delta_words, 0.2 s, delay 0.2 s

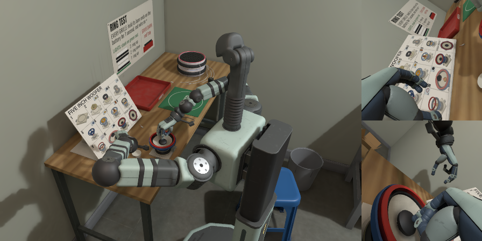R -86 1002 1154, -28 94 -19, -78 -34 -53, 0, tips 18 37 68, 14 40 104, 5 36 62, -9 34 56. L -268 942 1047, -29 91 31, 28 39 -88, 45, tips 12 -10 104, 20 -68 106, 5 -68 105, -8 -34 55. Base. Camera 1089, 0 61 79, 100 -1 0

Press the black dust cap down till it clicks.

R right 1 down 13 tipaway 0t500500500i499502501m500500500r500500501 L right 0 open 1t501500501i500500500m500501500r500499500 B500500500
